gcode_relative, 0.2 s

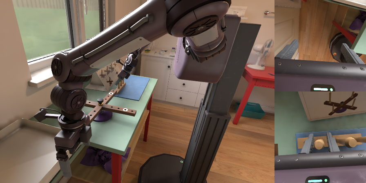R 507 -292 74, 50 -4 -86, -9 -100 0, 32. L 424 463 156, 0 0 -100, 0 -100 0, 110. Base. Camera 212 782 568, 11 -89 -45, -98 -16 7

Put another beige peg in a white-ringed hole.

T1 G91 G1 X-0.7 Y0.0 Z0.3 A0.0 B0.0 C0.0 S0.0
